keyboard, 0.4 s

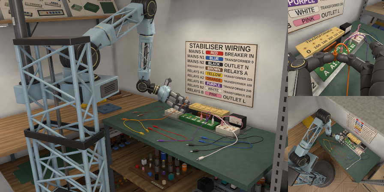R 227 525 1578, 90 40 -13, -14 -2 -99, 3, tips 0 -16 159, 30 95 176, 0 10 160, -30 96 176. Camera 1505, -1 29 96, 100 5 0

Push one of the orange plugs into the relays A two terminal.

> d52 f51 s12 q2 l3 x3
